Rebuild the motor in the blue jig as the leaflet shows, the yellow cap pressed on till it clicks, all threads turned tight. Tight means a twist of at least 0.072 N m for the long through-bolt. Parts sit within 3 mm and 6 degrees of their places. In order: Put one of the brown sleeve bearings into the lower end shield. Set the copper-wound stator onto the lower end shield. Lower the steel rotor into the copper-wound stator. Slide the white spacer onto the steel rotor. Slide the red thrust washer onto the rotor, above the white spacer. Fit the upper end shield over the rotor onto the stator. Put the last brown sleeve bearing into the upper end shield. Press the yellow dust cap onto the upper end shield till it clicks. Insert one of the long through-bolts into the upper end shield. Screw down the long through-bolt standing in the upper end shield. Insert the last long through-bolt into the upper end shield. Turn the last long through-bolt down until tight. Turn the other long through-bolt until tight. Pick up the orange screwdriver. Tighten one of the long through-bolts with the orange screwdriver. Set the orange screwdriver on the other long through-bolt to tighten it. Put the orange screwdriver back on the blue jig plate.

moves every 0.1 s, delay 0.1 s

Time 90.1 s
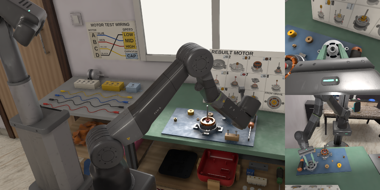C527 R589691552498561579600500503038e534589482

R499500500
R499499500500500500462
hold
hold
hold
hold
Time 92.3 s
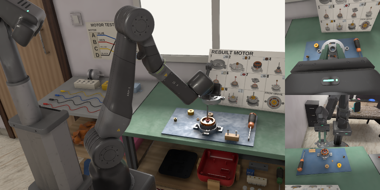C527 R556655539532561572591500459025e485548473

R492520497
R498518500
R499511500
hold
hold
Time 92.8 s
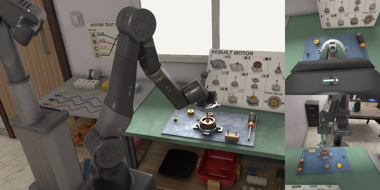C527 R554662538532561572591500459025e489551477

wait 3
R499500500
R499502500
R499504500
R499504499
R499503499
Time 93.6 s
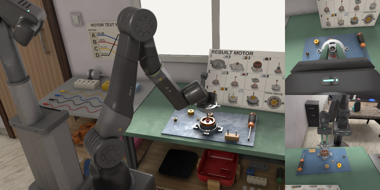C527 R554663538532561572591500459025e490551478

R499503500
R499503500
R499503500
hold
R499500500
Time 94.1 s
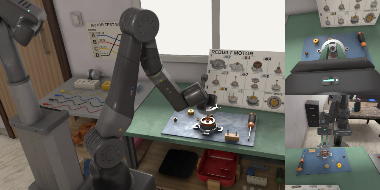C527 R554665538532561572591500459025e491552479

hold
hold
R499508499
R499518499
R499527500
R499529500
